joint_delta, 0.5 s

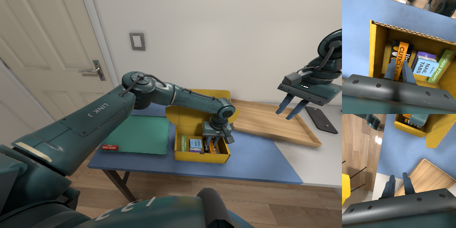R joints 103 46 -89 84 -82 102 -94, 515 -269 248, 0 0 -100, 73 68 0, 22. L joints 93 -3 -112 68 102 -70 81, 481 -66 42, 0 -1 -100, -21 98 -1, 19. Torso joints 363. Base. Head 17 40. Camera 111 24 501, 73 22 -64, 28 -96 0

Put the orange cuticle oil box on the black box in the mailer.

L500502500503499500501515 B500500500 E500500
